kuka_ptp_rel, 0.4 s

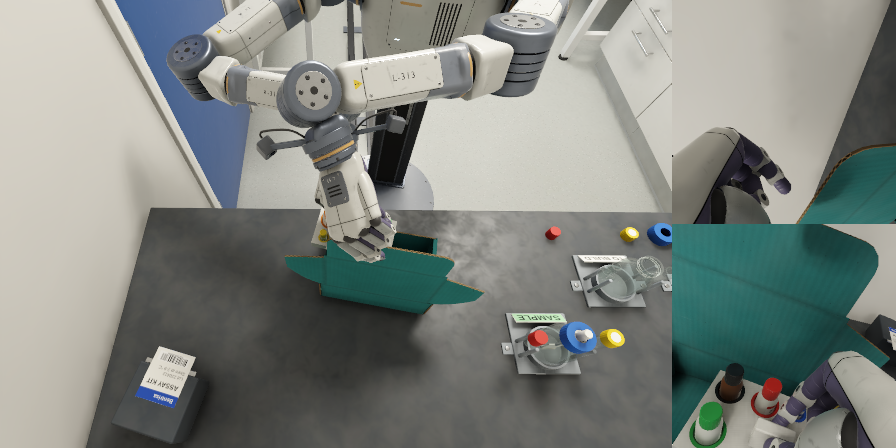R joints 73 42 -73 120 47 -81 89, 536 -79 993, 4 31 -95, 99 -14 -1, 0, tips 15 35 124, 16 56 126, 7 45 63, -10 43 56, -22 41 51. L joints 106 -16 -94 43 54 -104 40, 652 -38 1148, -4 64 -77, -100 -5 0, 18, tips 15 -24 124, 15 -70 126, 7 -44 74, -10 -40 66, -22 -39 59. Torso joints 689. Base. Camera 892 -65 1638, -46 -7 -89, -18 98 1

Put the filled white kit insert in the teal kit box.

R: PTP_REL {A1 0.23, A2 -7.98, A3 -0.86, A4 -9.71, A5 0.19, A6 4.69, A7 -7.04}
L: PTP_REL {A1 0.04, A2 -0.12, A3 0.00, A4 -0.04, A5 0.00, A6 -0.07, A7 0.03}
L: GRIP(17.2)
